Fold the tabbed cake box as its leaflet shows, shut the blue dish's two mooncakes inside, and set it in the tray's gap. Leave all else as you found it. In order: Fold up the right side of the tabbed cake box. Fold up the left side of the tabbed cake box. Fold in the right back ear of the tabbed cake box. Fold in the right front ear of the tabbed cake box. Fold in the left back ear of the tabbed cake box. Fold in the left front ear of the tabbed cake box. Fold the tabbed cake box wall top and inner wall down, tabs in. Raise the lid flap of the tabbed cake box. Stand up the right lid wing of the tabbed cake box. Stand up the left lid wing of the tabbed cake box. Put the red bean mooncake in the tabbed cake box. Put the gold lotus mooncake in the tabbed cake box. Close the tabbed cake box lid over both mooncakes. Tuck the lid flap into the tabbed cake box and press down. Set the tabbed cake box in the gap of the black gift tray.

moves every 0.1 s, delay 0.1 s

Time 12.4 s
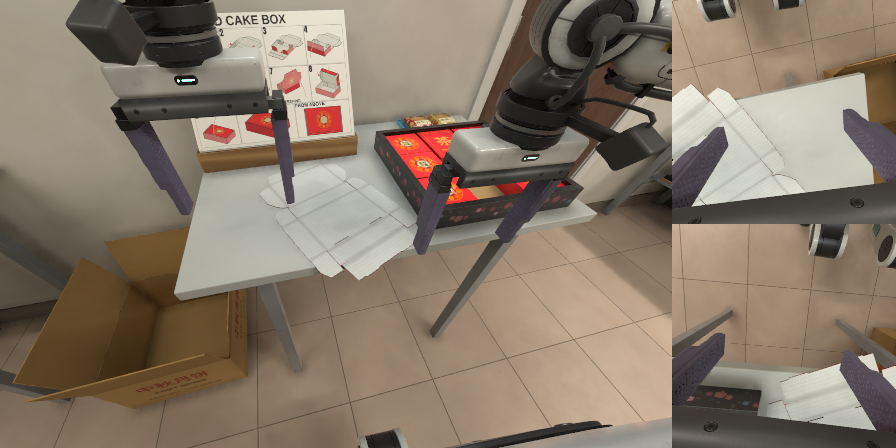C545 R548574314500600500401500484128e616519286 L466557317500600500401500484128e404503276 E491546

hold
B500500497
B500500490
B500500480
L501500500 B500500469
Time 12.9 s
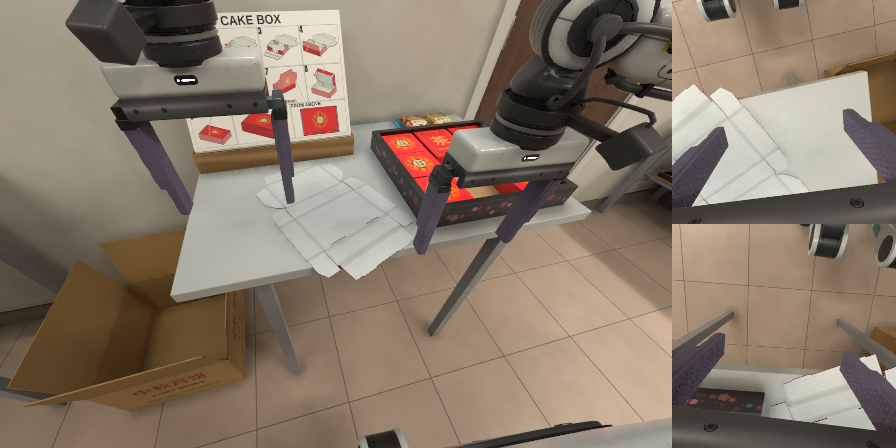C545 R548574314500600500401500484128e616519286 L466557317500600500401500484128e404503275 E491546

R501500500 B500500460
B500500452
B500500444
L501500500 B500500437
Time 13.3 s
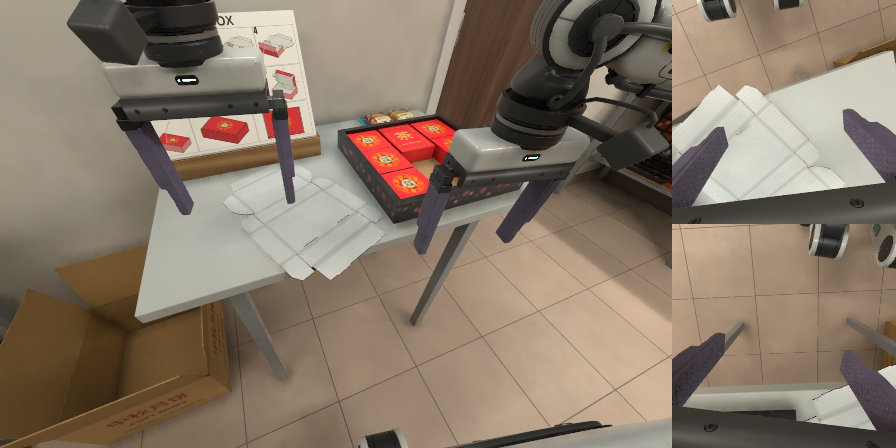C545 R548574314500600500401500484128e615519288 L466557317500600500401500484128e403503274 E491546

R501500499 B500500431
B500500427
B500500424
B500500422
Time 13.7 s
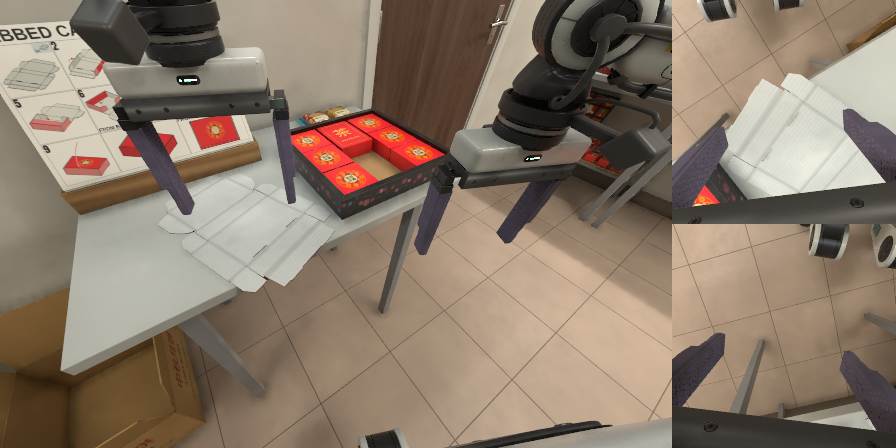C545 R548574313500600500401500484128e615519289 L466557317500600500401500484128e403503273 E491546

B500500422
B500500423
B500500425
B500500429
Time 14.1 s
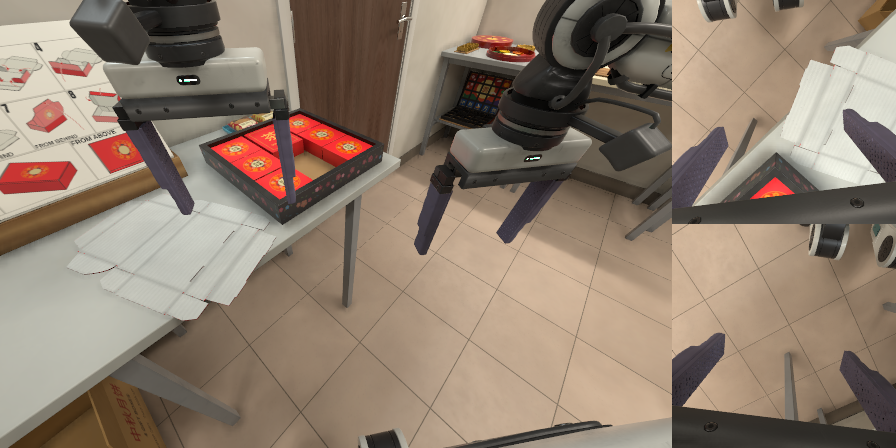C545 R548574313500600500401500484128e615519288 L466557317500600500401500484128e403503273 E491546

B500500434
B500500440
B500500446
B500500454
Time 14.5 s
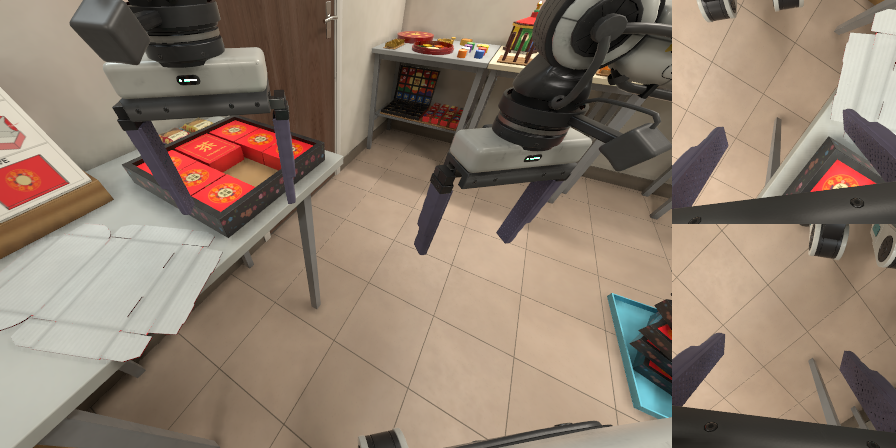C545 R548574313500600500401500484128e615519288 L466557317500600500401500484128e403502274 E491546

B500500464
R499500501 L499500500 B500500473
B500500483
R499500500 L499500500 B501500493
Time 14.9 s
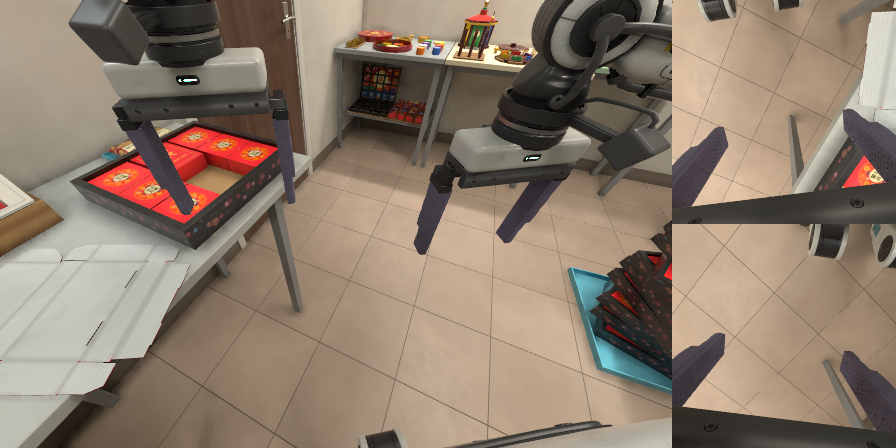C545 R548574314500600500401500484128e616519286 L466557317500600500401500484128e404503275 E491546

R499500500 B506500499
B518500501
B532500500
B544500500
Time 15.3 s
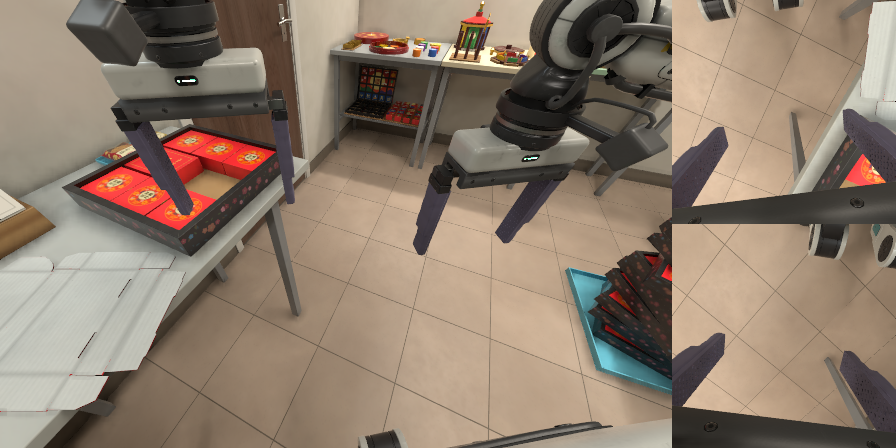C545 R548574314500600500401500484128e617519284 L466557317500600500401500484128e404503275 E491546

B552500500
B558500500
B560500500
B559500501
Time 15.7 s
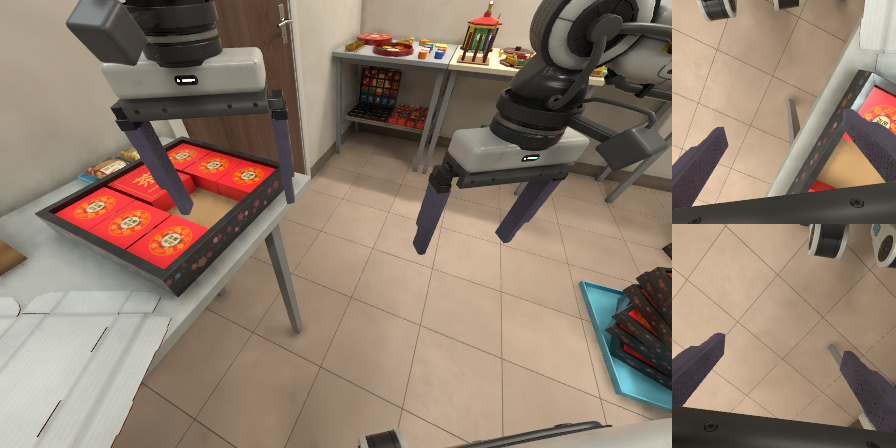C545 R548574314500600500401500484128e617519282 L466557317500600500401500484128e405503273 E491546

B554500501
B546500500
B535500500
B523500500
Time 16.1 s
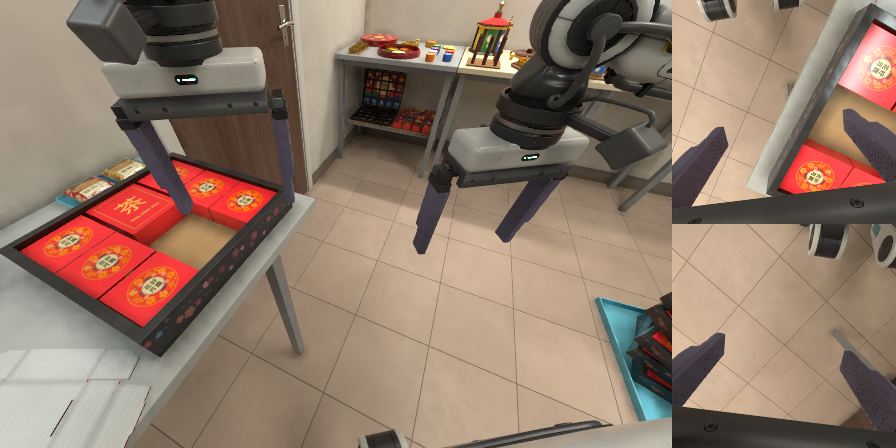C546 R548574313500600500401500484128e617519283 L466557317500600500401500484128e405502274 E491546

B510500500
B501500503
B498500510
B499500518
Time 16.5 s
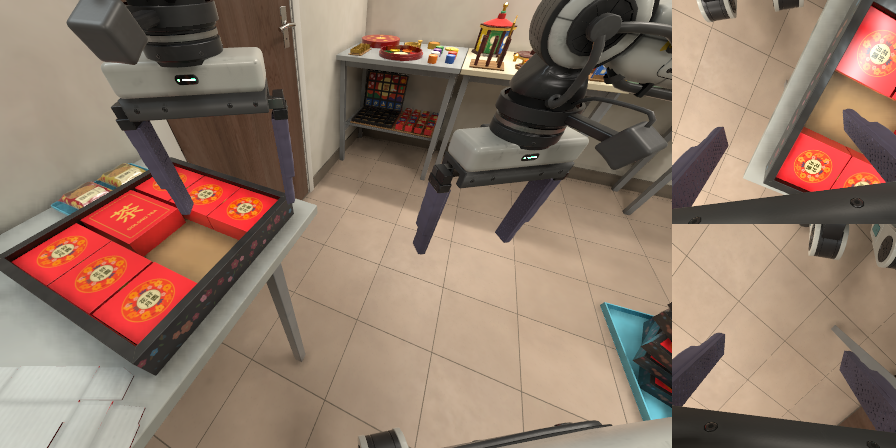C545 R548574314500600500401500484128e616519286 L466557317500600500401500484128e404503277 E491546

B500500525
L499500500 B501500532
R499500500 B501500540
L499500500 B501500546
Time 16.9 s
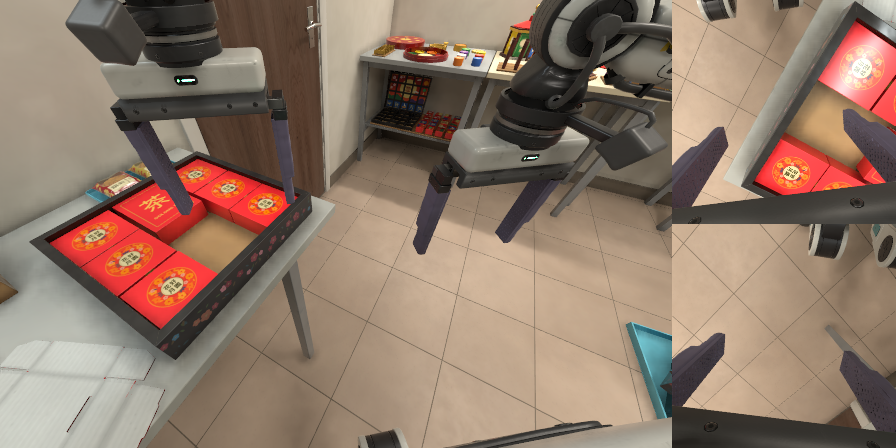C545 R548574314500600500401500484128e617519284 L465557317500600500401500484128e405503277 E491546

B500500552
B500500558
B500500563
L499500500 B500500567
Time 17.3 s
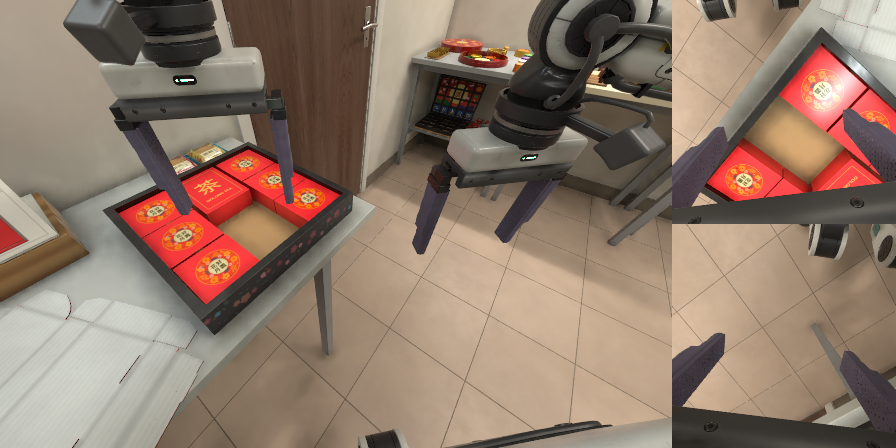C545 R547574314500600500401500484128e618519283 L465557317500600500401500484128e405503278 E491546

B500500571
B500500575
B500500578
R499500500 B500500580
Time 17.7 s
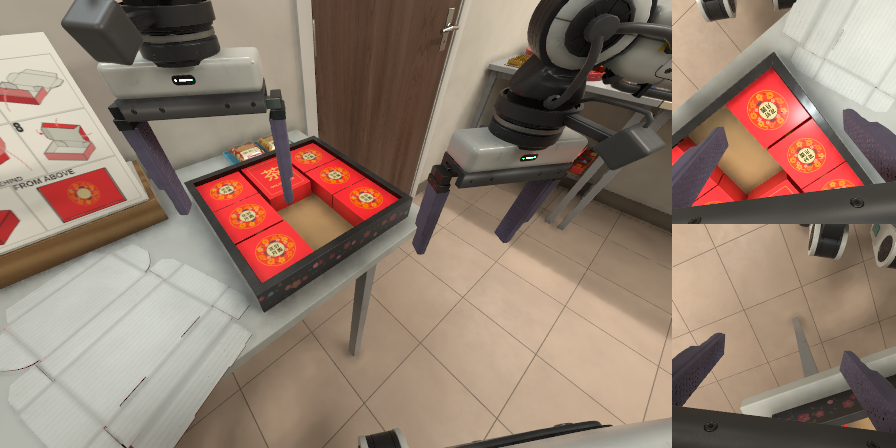C545 R547574314500600500401500484128e618519282 L465557317500600500401500484128e406503279 E491546

B500500581
B500500581
B500500581
B500500580
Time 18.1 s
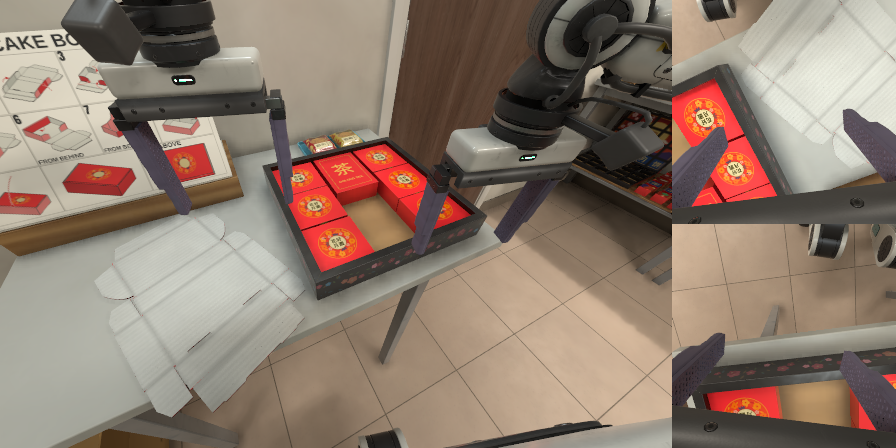C545 R547574314500600500401500484128e618519282 L465557317500600500401500484128e406503279 E491546

B500500579
B500500577
B500500573
B500500570
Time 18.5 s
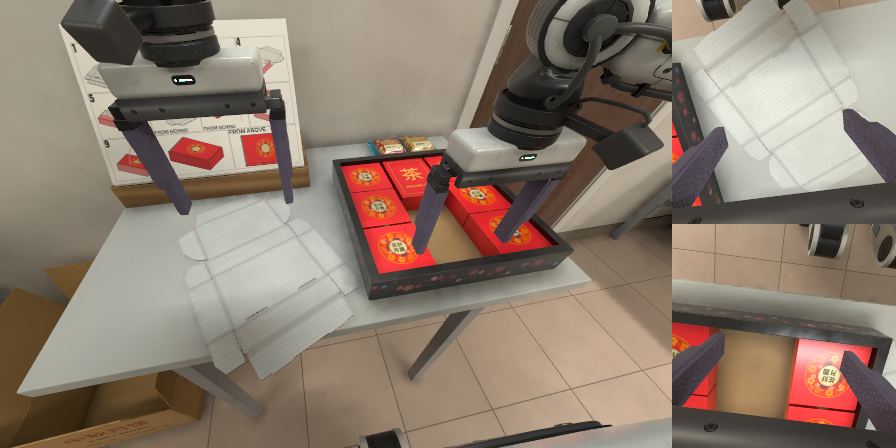C545 R547574314500600500401500484128e618519283 L465557317500600500401500484128e406503278 E491546

B500500566
B500500561
R501500500 B500500555
B500500550
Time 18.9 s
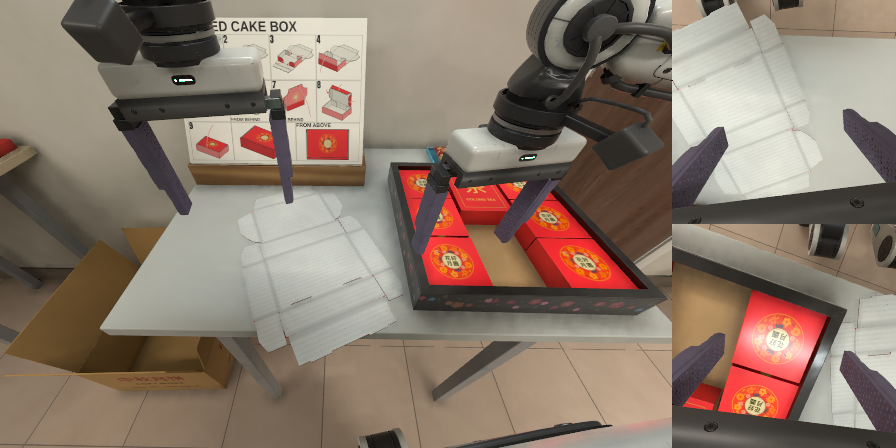C545 R547574314500600500401500484128e618519284 L465557317500600500401500484128e405503278 E491546

B500500544
L501500500 B500500537
B500500529
B500500522
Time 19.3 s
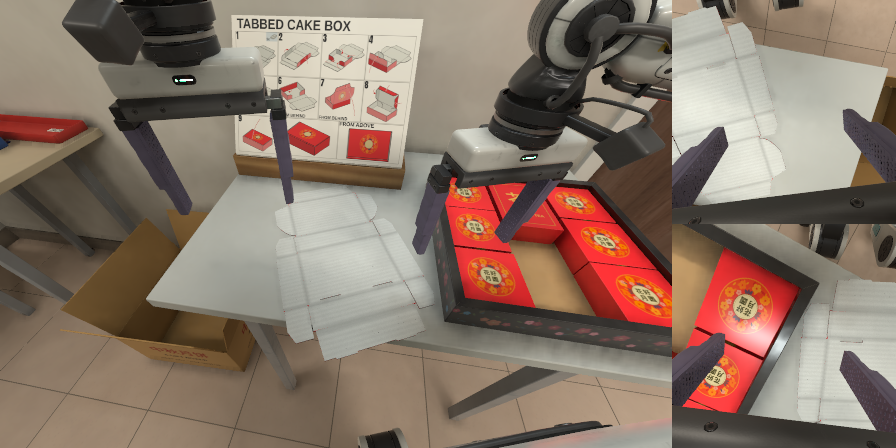C545 R548574314500600500401500484128e617519285 L465557317500600500401500484128e405503277 E491546

B500500515
R501500500 L501500500 B500500508
hold
hold
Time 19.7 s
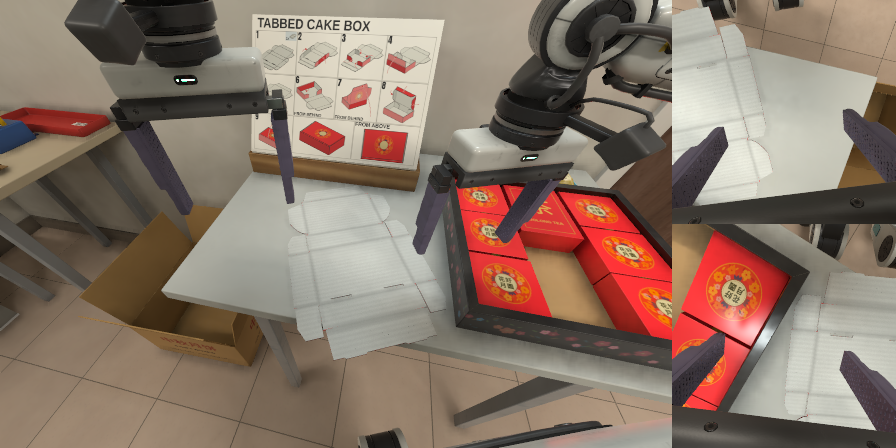C545 R548574314500600500401500484128e616519286 L466557317500600500401500484128e404503276 E491546

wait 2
E497500
E479502
E452505
E427508
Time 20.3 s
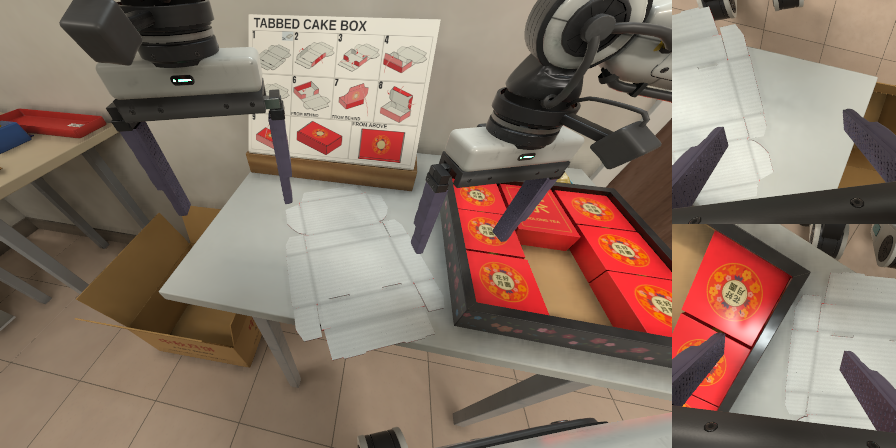C546 R546574315500600500402500481128e615519288 L464557316500600500402500481128e403503274 E489546

E420508
E436507
hold
hold
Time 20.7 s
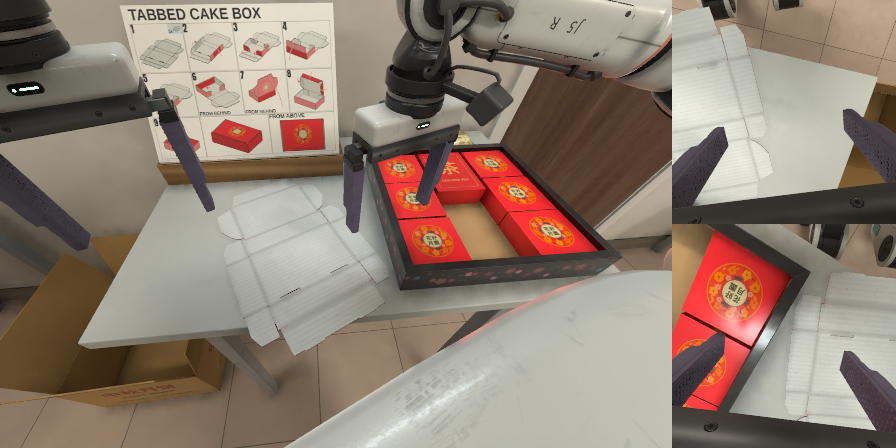C547 R518573325500600500412500452128e592518321 L439556302500600500412500452128e395502243 E472548

hold
hold
hold
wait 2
R491506515497498504460 L509505503503500496460
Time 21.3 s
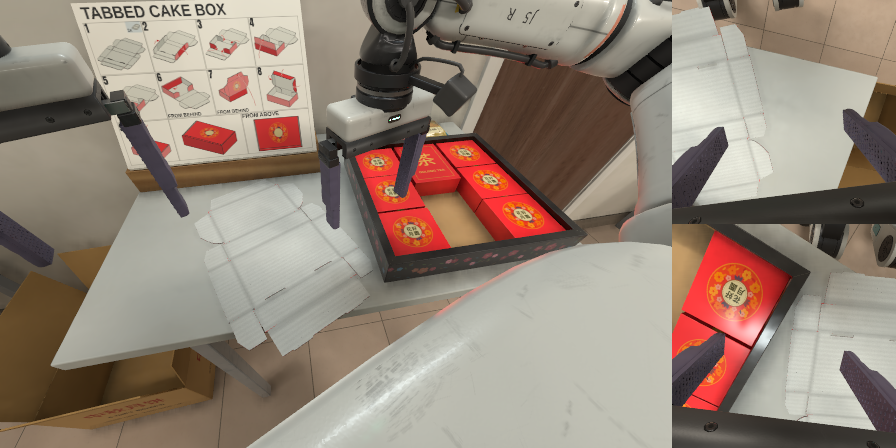C548 R513573326500600500415500447128e587518327 L435556299500600500415500447128e394502237 E468548

R483512528495496507460 L519511506505499492460
R488510521497497505460 L529517509506499490460
R496503507 L537521511506499490500
R500499501501500501460 L540523511506499491460
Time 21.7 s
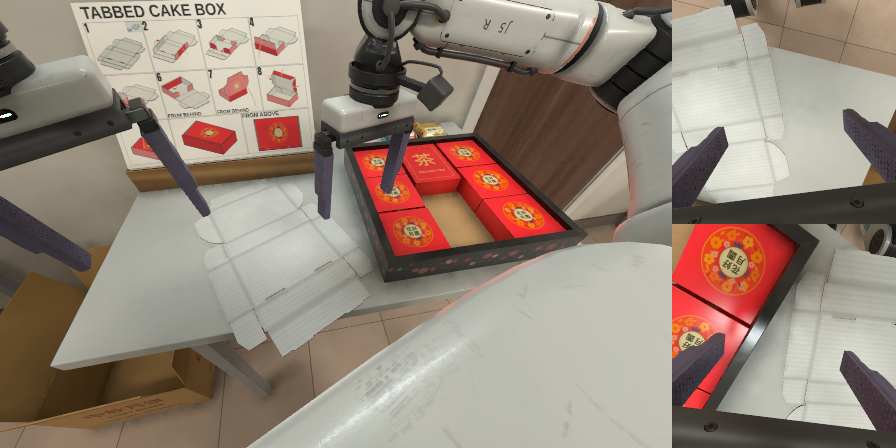C548 R508577334494600495417492444120e586521327 L443561301510599506416512447122e392505237 E468548

R500500500500500501460 L541523512506499490460
R500500500500500500460 L541523512507499490460e502513509
R500500500500500500460 L539522511507499490460
R500500500500500500460 L530517509506499490460
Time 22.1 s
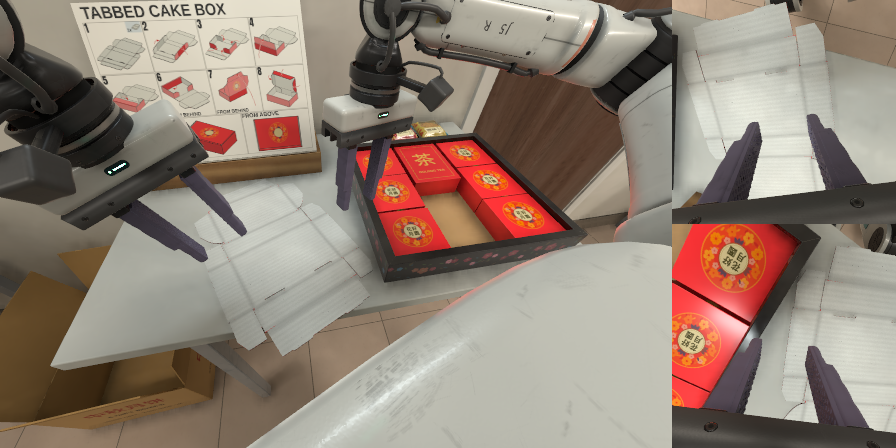C548 R508576334493600495417491444040e586521327 L461571306524596516420528447042e393512242 E468548

R500500500 L520511506506499491478
L509505503504499494500
hold
hold
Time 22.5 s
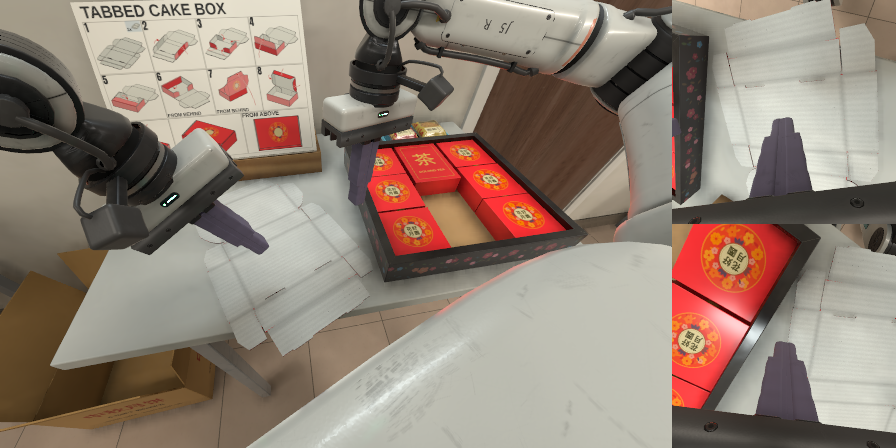C548 R508576334493600495417491444000e586521327 L471576309535591523425542449000e392517243 E468548

hold
R497502500 L500505501
R493504500501500499500 L501510504
R489506500 L502516506
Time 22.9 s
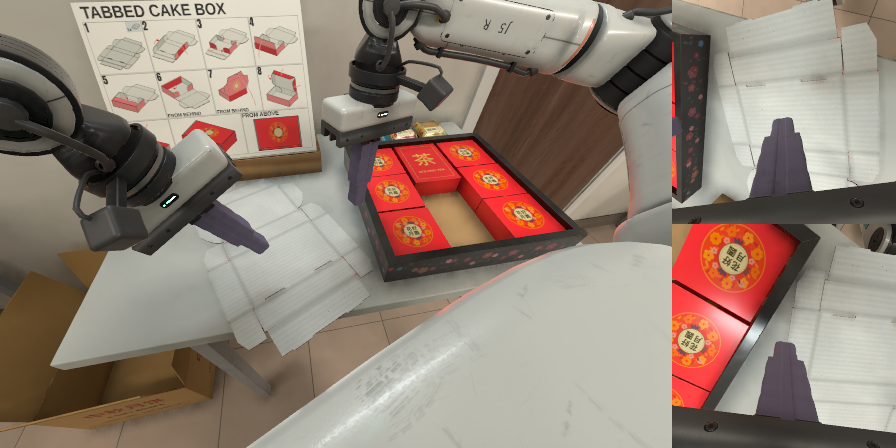C548 R508577334493600495417491444000e586521328 L471577309535591524425542449000e391518243 E468548

R486508500501499499500 L502520507
R486510500501499498500 L502522508
R488511500501500498500 L503521508
R492513500501500499500 L503521508
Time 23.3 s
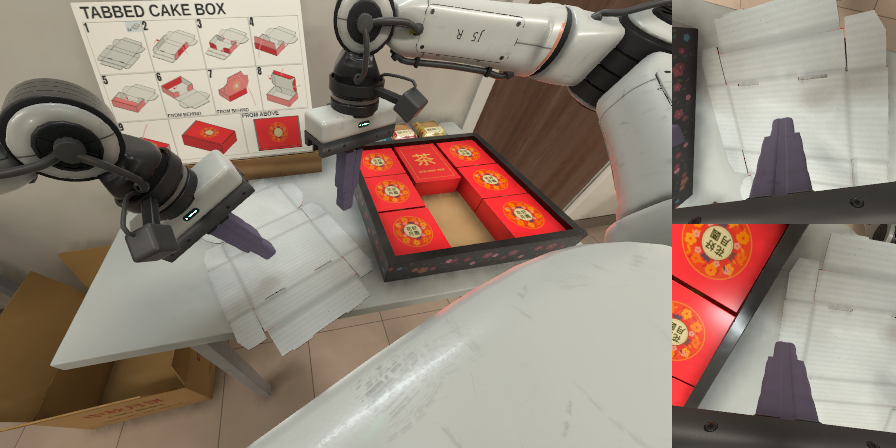C548 R502580334495600497418494443000e580521330 L472585312535591523425542449000e393522246 E468548

R497516500501500499500e496502502 L503521507
R499517500501500499500e498501501 L501517505501499500500
R500516500501499499500 L500513501500498500500
R501515500501499499500 L500511499
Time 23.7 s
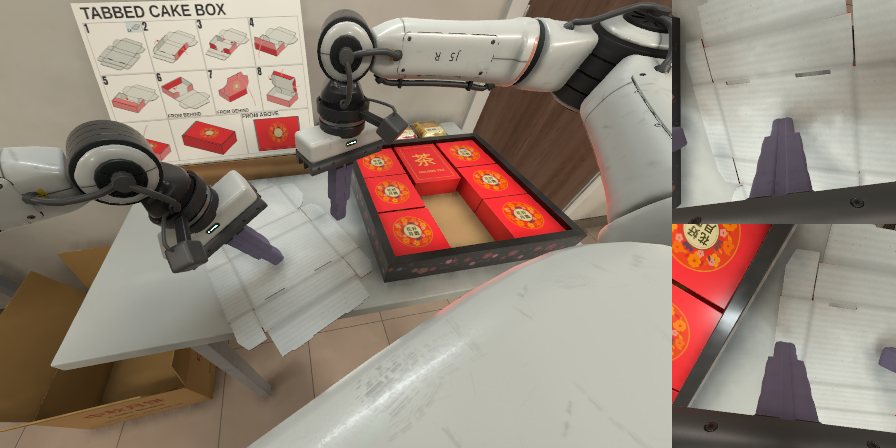C548 R500587334498600498418497444000e576522331 L473594315535591524425542449000e394527248 E468548

R501514500501500499500 L499510499
R500510501501500499500 L494507496
R500507501501500499500 L489507493
R500504501 L485507490499500501500e491497489
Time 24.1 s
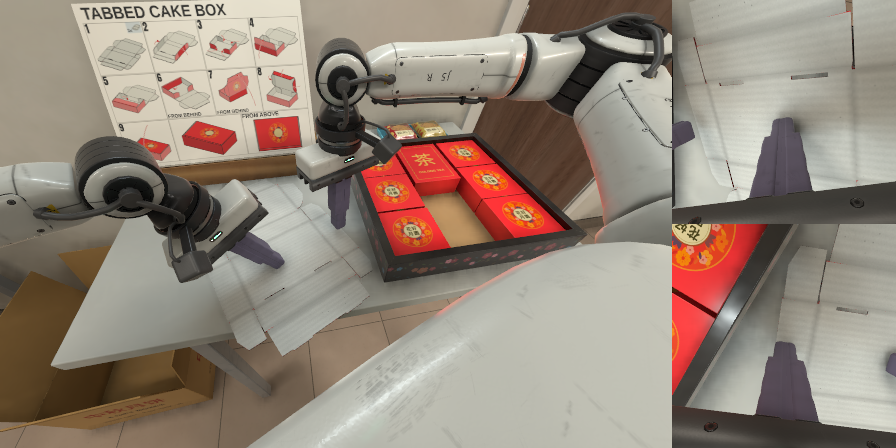C548 R500593335499600499418499443000e575524332 L472597315535590525426543448000e393528248 E468548

L486507489e492497490
R500500500 L490507493
L496507497
hold
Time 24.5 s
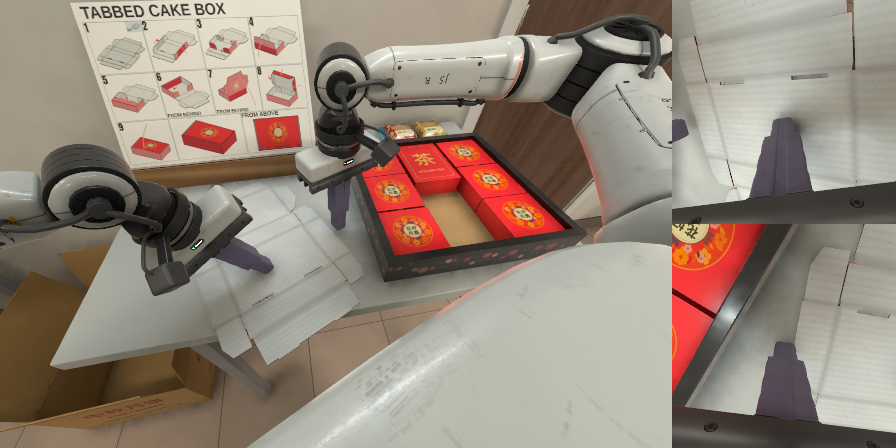C548 R500593335500600500418500443000e575524332 L468596312536590526426544449000e390527244 E468548

hold
R501505500
R502510500
R501511500500501500500
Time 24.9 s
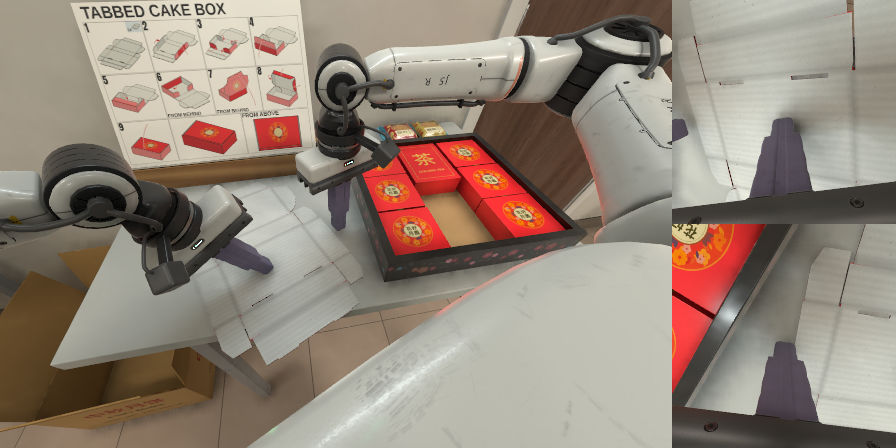C548 R500594335500600500418500443000e576524332 L468596312535590525426543449000e390527244 E468548

R499508500
R496505498
R494502496
R495500497
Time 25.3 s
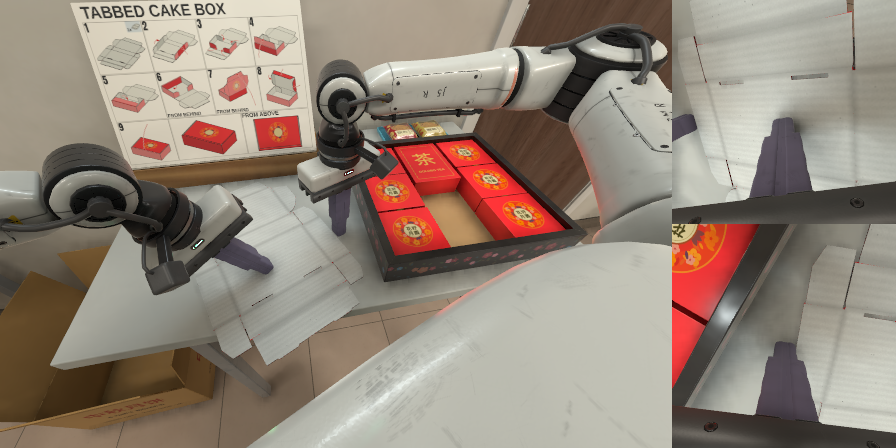C548 R500598334500600500417500444000e575526333 L468596312535590525426543449000e390527244 E468548

R496498498
R496496498
R496494498
R496493498
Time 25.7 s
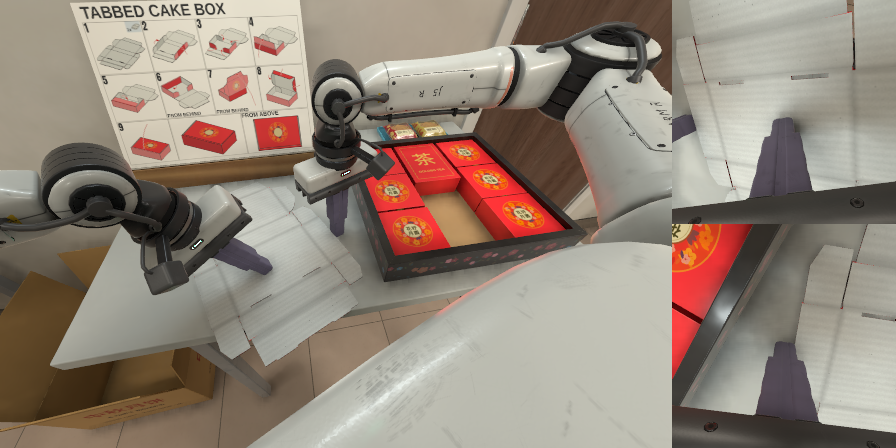C548 R499597334501600501417501444000e574525333 L468596312535590525426543448000e390527244 E468548

R496491497
R495490497
R494490496
R493492496
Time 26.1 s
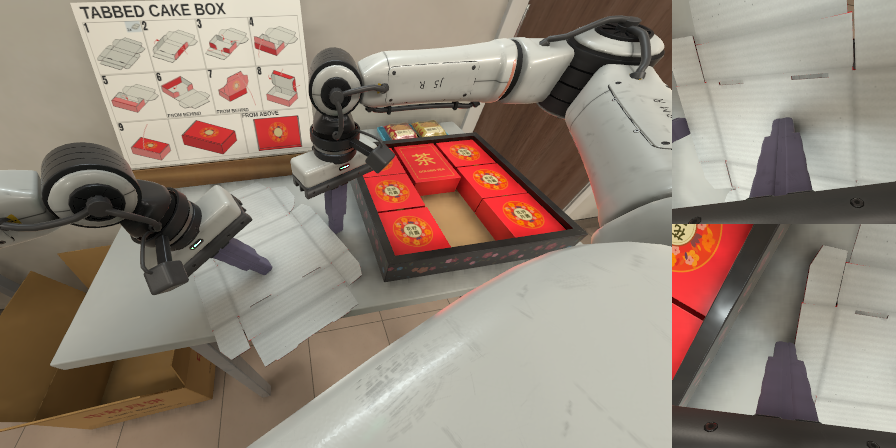C548 R499594333501600501417501444000e573524333 L468597312535590525426543448000e390527244 E468548

R493493495
R492495495496500506500
R491496494492500511500
R489499493490499514500
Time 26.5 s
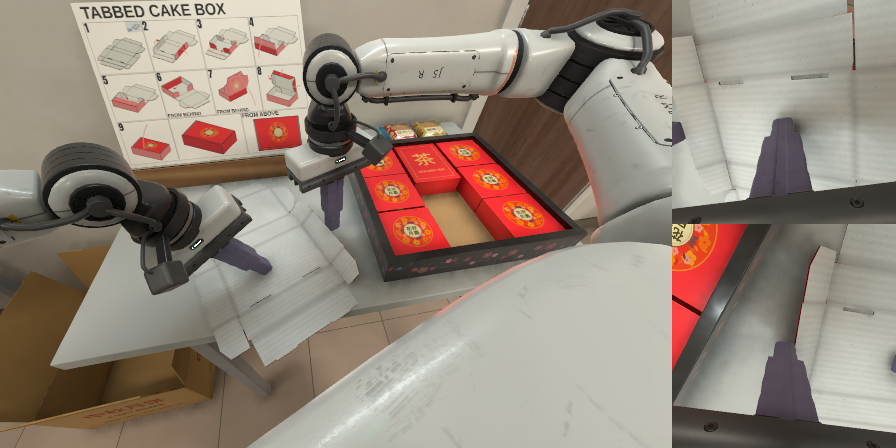C548 R497590332498600499417498444000e573523333 L468597312535590525426543448000e390527244 E468548

R488500492489499515500e520509494
R487501491489500515500
R487502491491500514500
R487504492492500512500
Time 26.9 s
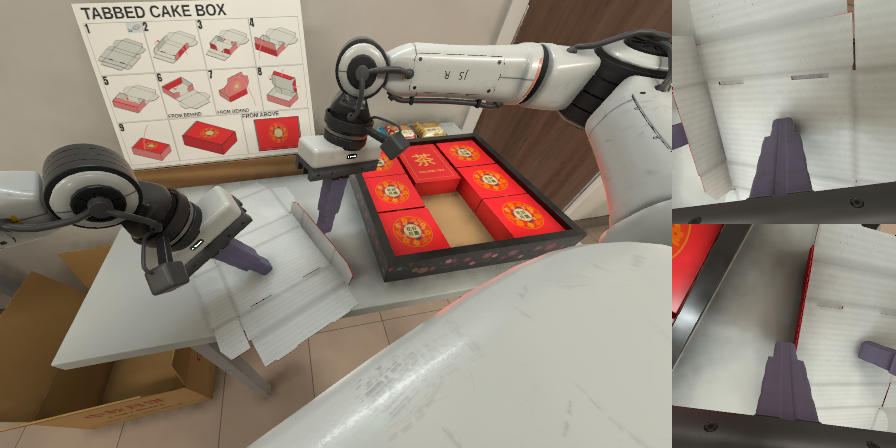C548 R492590329477596484421472446000e582528330 L468597312535590525426543448000e390527244 E468548

R488506493493500510500
R489507494494500508500
R491508495496500506500
R493509496497500504500
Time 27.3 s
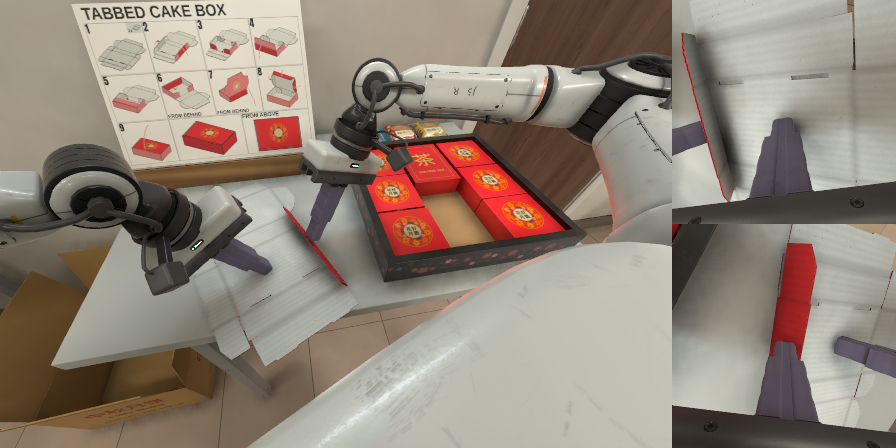C548 R487592325462589474427454450000e586533329 L468597312535590525426543448000e390527244 E468548

R495509497498500502500 L500505499
L500500499
R498505499 L498493498499500501500
L486488490496500505500
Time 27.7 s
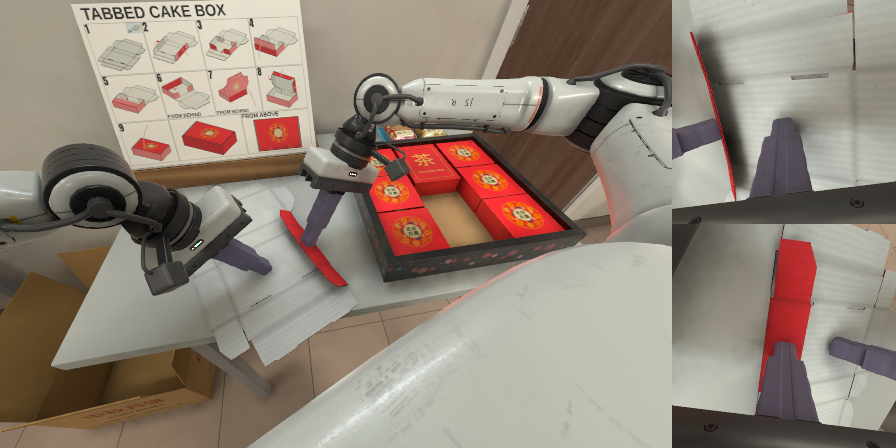C548 R485594324458586472429449451000e587534329 L467597312534591525426542448000e390527244 E468548

L472487482493500509500
L466492477492500511500
L465497476492501512500
L465502476491501512500
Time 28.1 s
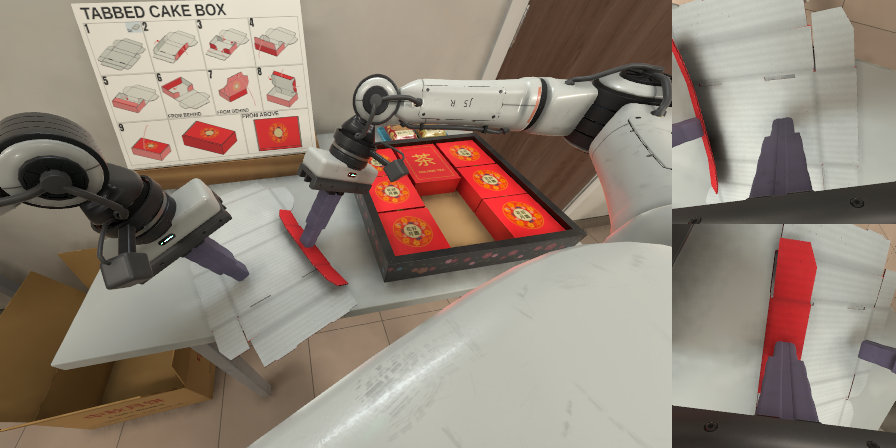C548 R485594324458586472429449451000e587534329 L457592305524596517422529445000e389521240 E468548

L466504478491500512500
L474504483492500512500
L483503489492500511500
R501503500 L492502495495500507500
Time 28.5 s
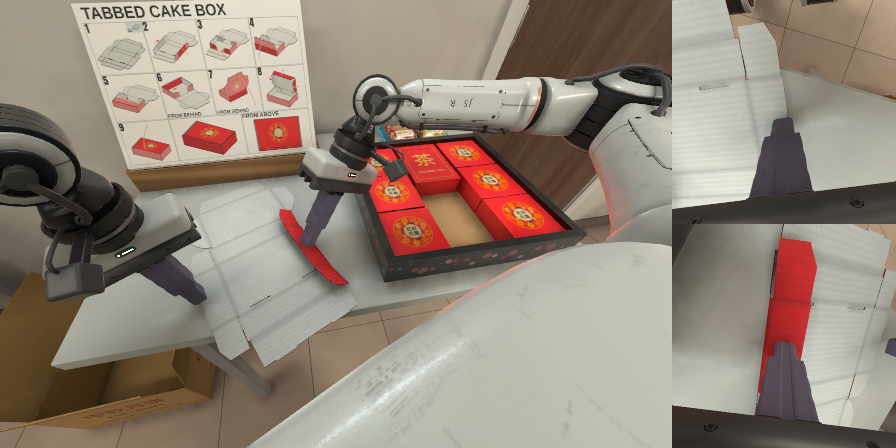C548 R485594324458586472429449451000e587534329 L444593295506600505418508443000e388517238 E468548

hold
hold
hold
hold
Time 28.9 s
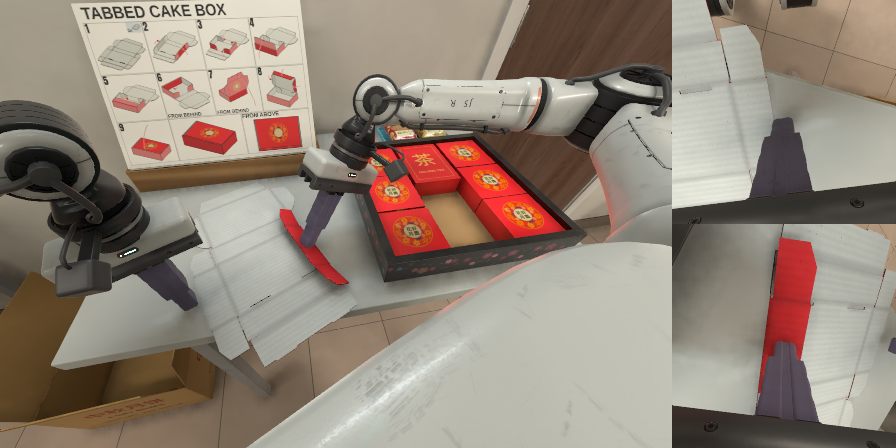C548 R485594324458586472429449451000e587534329 L441593294500600500418500443000e390516240 E468548

hold
L501501501
hold
L500501500
hold
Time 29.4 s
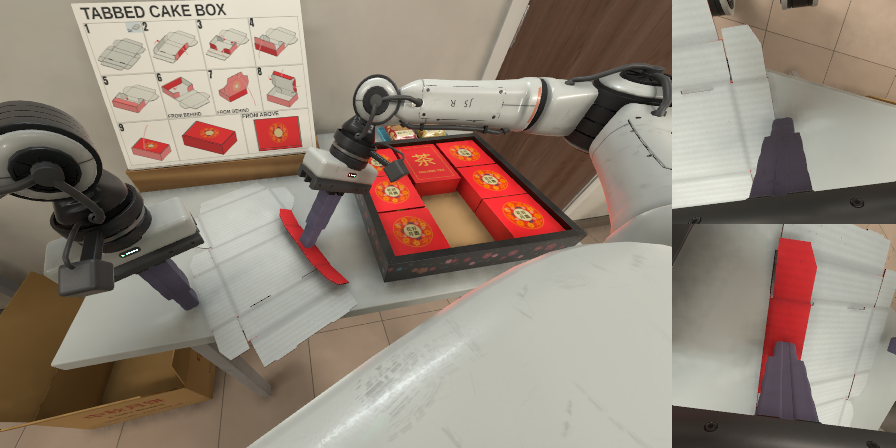C548 R485594324458586472429449451000e587534329 L442594294500600500418500443000e390516240 E468548

hold
L498506500e500500500
L497511499500501500500e499501499
L498511499
L500509501
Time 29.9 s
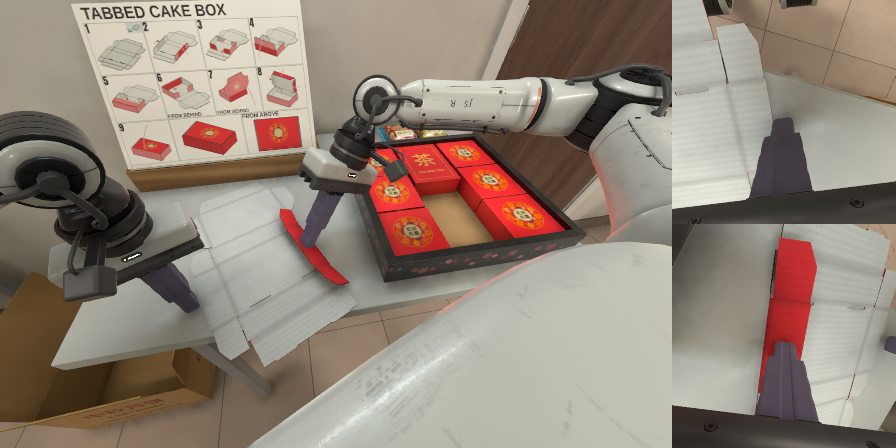C548 R485594324458586472429449451000e587534329 L441596294500600500417500444000e390516240 E468548

L504505503
L507501505
L506500504
L505499503
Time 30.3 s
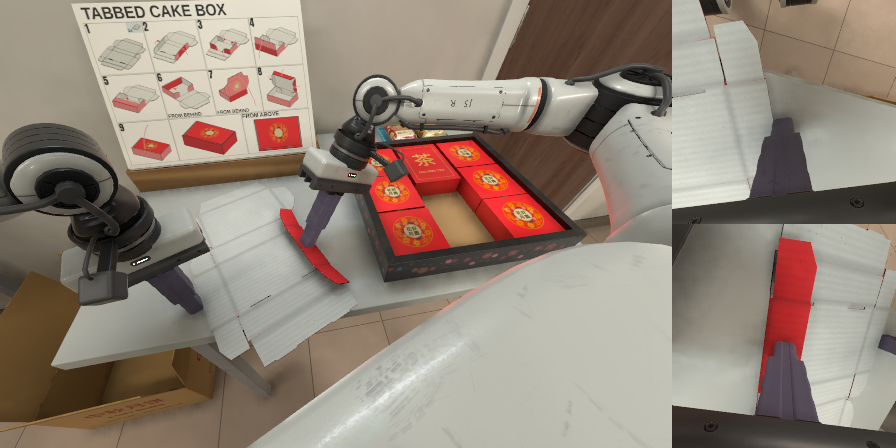C548 R485594324458586472429450451000e587535329 L442598295499600500417499444000e391517242 E468548

L504497503
L504494503
L504492503
L505491503
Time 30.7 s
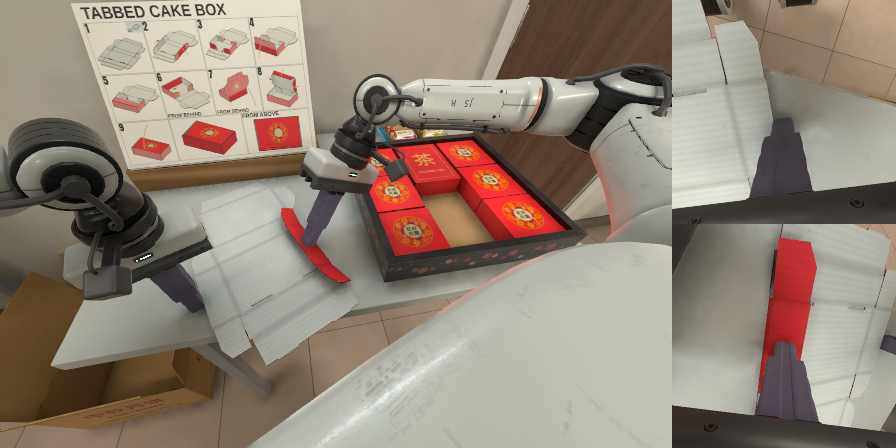C548 R485594324459587472429450451000e587534329 L442597295499600499417499444000e391517242 E468548

L505490504
L506490504
L507492505
L508493505501500498500
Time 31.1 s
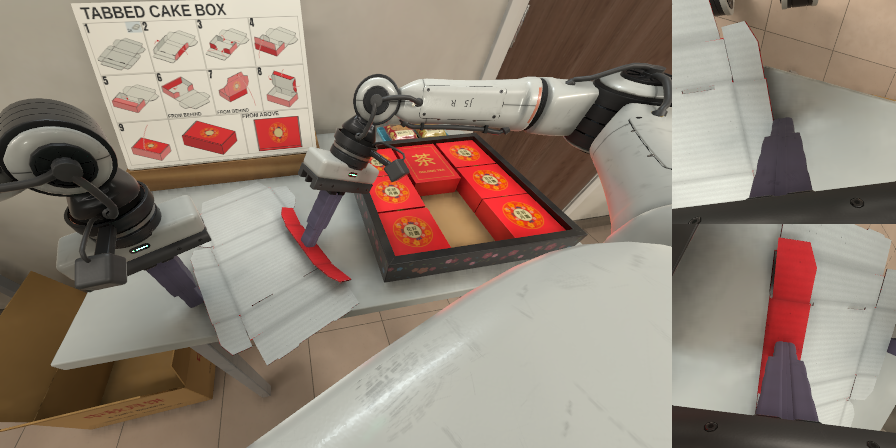C548 R485594324459587472429450451000e587534329 L443593296499600499417499444000e392515243 E468548

L508494506504500494500
L509495506507500489500
L511498507509500486500
L513499508511500485500
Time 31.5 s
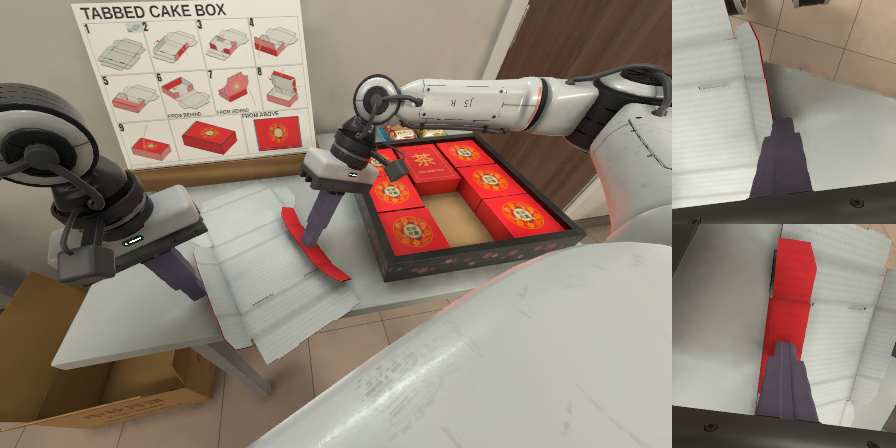C548 R485594324459587472428450451000e587534329 L445590297506600504418507444000e390516240 E468548

L513501509510500485500
L513501509509500486500
L513504509508500488500
L512506509507500489500
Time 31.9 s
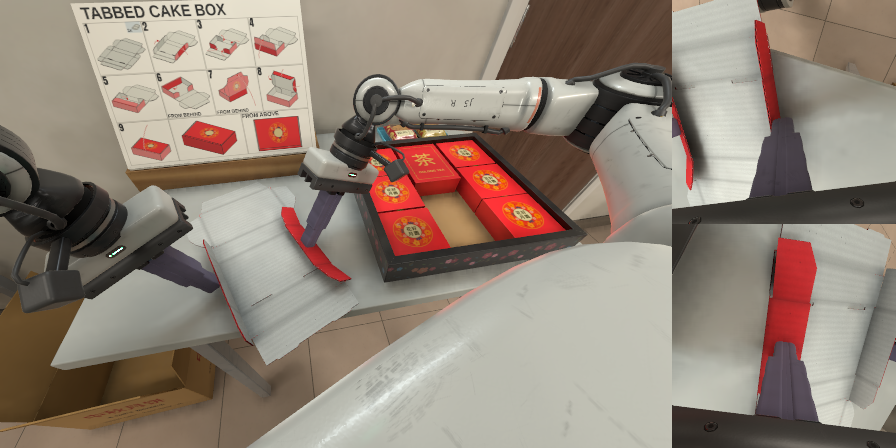C548 R485594324458587472429450451000e587534329 L451590301527594519422533447000e383523232 E468548

L510508507506500491500
R500501499 L508509506504500494500
R503496502502500497500 L507509504502500496500e499504499
R507491505503500495500 L505509503501500498500e500503501
